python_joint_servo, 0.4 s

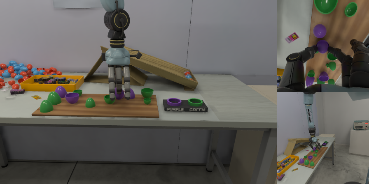R joints 6 87 -10 84 50 14 109, 665 -150 63, 1 0 -100, -96 -27 -1, 30, tips 0 -28 176, 30 95 176, 0 25 178, -30 95 176. Torso joints 909. Camera -148 -324 355, 93 10 -35, 11 -99 1
arm.servo_j([0.104, 1.519, -0.176, 1.462, 0.864, 0.238, 1.911])
arm.gripper.move(0.030)
arm.move_thumb(0.000, -0.028, 0.176)
arm.move_index(0.030, 0.095, 0.176)
arm.move_middle(0.000, 0.025, 0.178)
arm.move_ring(-0.030, 0.095, 0.176)
torso.move(0.909)

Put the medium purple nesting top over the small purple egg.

arm.gripper.move(0.033)
arm.move_thumb(0.000, -0.029, 0.176)
arm.move_middle(0.000, 0.026, 0.178)
